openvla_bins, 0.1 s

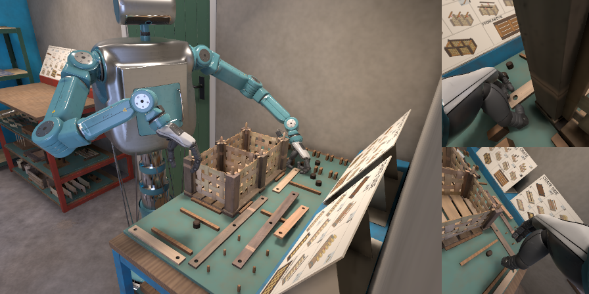R -113 56 870, -2 90 43, 95 14 -26, 50, tips 15 14 125, 21 79 126, 4 79 126. L 336 115 1290, -29 94 15, -68 -32 66, 23, tips 17 -20 106, 16 -74 108, 6 -44 74. Base. Camera 655, 2 -90 -43

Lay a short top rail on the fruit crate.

128 128 128 128 128 128 132 128 128 128 128 128 128 128 128 128 128 128 128 128 128 128 59 128 127 128 128 130 128 128 128 128 128 128 128
